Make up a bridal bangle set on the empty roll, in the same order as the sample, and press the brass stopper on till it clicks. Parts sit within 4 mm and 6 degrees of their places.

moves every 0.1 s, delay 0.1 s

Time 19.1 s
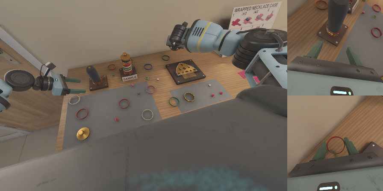C558 R555600416523570568595500469058e589544321 L411607333556570543560501420078e366548238

R452479476500485500500 L477509471
R452479477499485500500 L482509477
R453479477499484500500 L489506487
R452480476500483500500e496486501 L495505494
R452480476500483500500 L498503498
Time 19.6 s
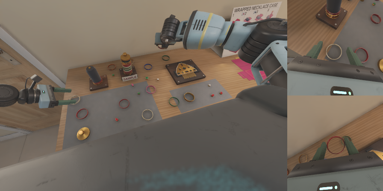C558 R529588403502570571600500497058e590538321 L402612321557570543560501420078e362549224

R451481475500483500500
R450482475500482500500
R450483475500482500500
R450485474499482500500e482489504
R449488474499482500500
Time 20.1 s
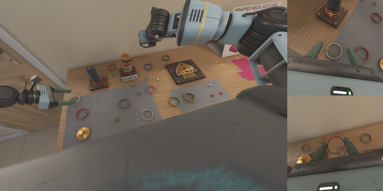C558 R504579391481570569596499527058e584532322 L401612320557570543560501420078e362549224

R449490474500482500500
R449493474500483500500
R448497473500483500500e474497503
R448500473500483500500e470499503
R449503474500484500500e469502502
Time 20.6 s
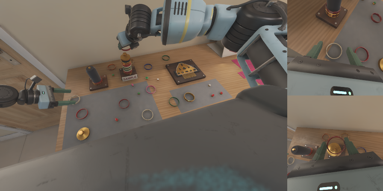C558 R473574375458571557580499560058e572529324 L401612320557571543560501420078e362549224

R449506474500485500500e467505501
R449508473500485500500e467505499
R450511473500486500500e464509498
R451512475500487500500e463510496
R453515475500488500500e463510494
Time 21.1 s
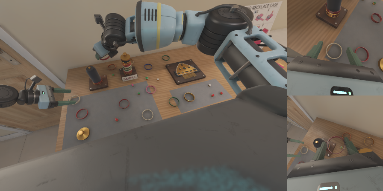C558 R445578360444571542560499580058e553531324 L401612320556571543560501420078e362549224

R458513478500491501500e467508492
R466511482500493501500e472510493
R479507489500495500500e482506495
R491504495
R497499499
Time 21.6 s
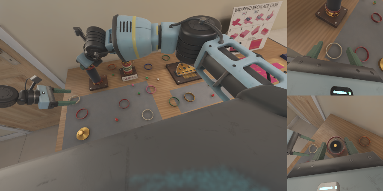C558 R427584351438571534548500588058e537536320 L401612320557571543560501420078e362549224

hold
hold
R500500500
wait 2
R500508499
R501517498 L500500500499500499500
R501524499
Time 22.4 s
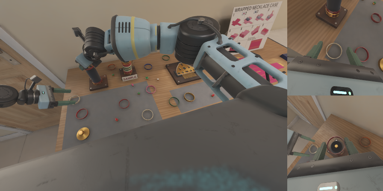C558 R427585351438571534548500588058e536537320 L401612320557570543560501420078e362549224

R500527501 L500501500
R500533500 L500506499
R500537500 L500510498500500500497
R499535500 L501512499
R499528500 L500510500500500501495
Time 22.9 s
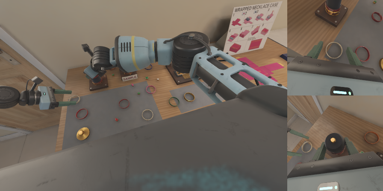C558 R427602351438571534548500588058e535547319 L401614320557570542560499420075e362550224

R500517500 L500507500
R500507500 L500504499500500500500
hold
L499500500
R500502500500500500520 L499500501500500500482
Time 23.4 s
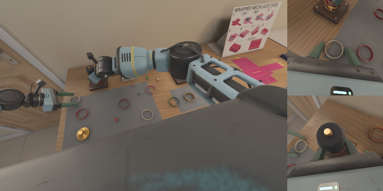C558 R426609351438571534548500588058e534552318 L401617320557571542560500420070e362552225

hold
hold
hold
R502498499 L501497500
R512490494e513490506 L502486502500500500490
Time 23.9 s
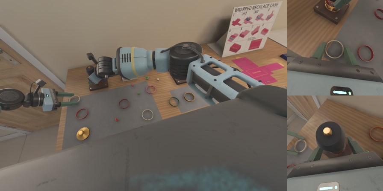C558 R427610351438571534548500588078e534552318 L401617320557571542560500420058e362551225

R524483489e527484511 L504473505
R536481487 L511465512
R545485488499501499500 L518462519e502484515
R550489493499503499500 L522460523
R552495497499503499500 L523461524
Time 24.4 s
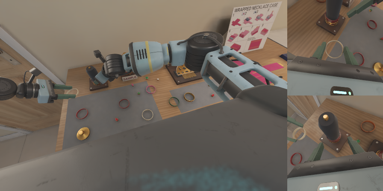C558 R441602345439571535549500587078e550546324 L406603325557571542560500420058e362546228

R553500502499503499500e549496501 L523463525
R553502506499504499500e548496498 L524464527
R552504511499504499500e546497496 L526470530
R551506516499504499500e544498493 L528479532
R549505521499504499500e541497491 L526489531
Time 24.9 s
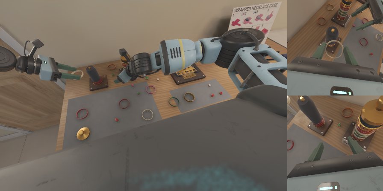C558 R470602347442572538555500584078e577544324 L419583339557571542559500420058e367538242

R547504525499504499500e537496490 L521498527
R544506528499505499500e532497490 L513505516
R542504532500505499500e527495490 L506502508
R540505534500505499500e521495491 L501501503
R538505537499505499500e516495493 L500501501
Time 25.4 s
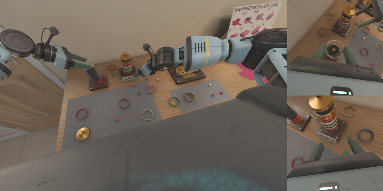C558 R496604361447574542562500579078e596542318 L429581351557571542560500420058e375537254

R537505539499504499500e512496494 L500500501
R536505540500504499500e508497496
R535504540500505499500 L500500500
R535506540499505499500
R534505541500504499500
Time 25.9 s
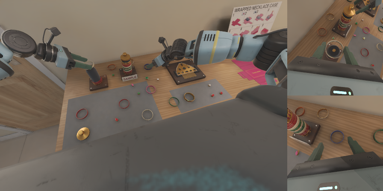C558 R516608382452575545568500573078e602540315 L429582351557571542560499420058e375538255

R534506541500504499500
R534507540499504499500
R533508539500503499500
R530509534500503500500
R524509526500502500500
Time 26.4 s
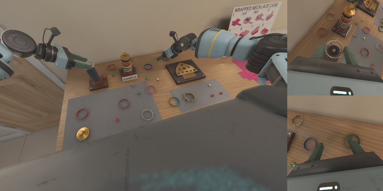C558 R535611404456576547573500568078e599546317 L429582351557571542560500420058e375537255

R515506516
R507503507
R503502503
hold
hold
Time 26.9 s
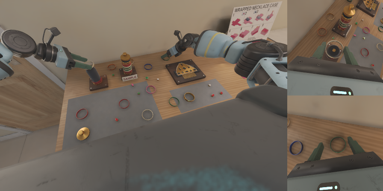C558 R543614412457576548574500567078e595551318 L429582351557571542560500420058e375537255

hold
hold
L500507499
L500516499
L500522499
R500501501500501499500 L500525500
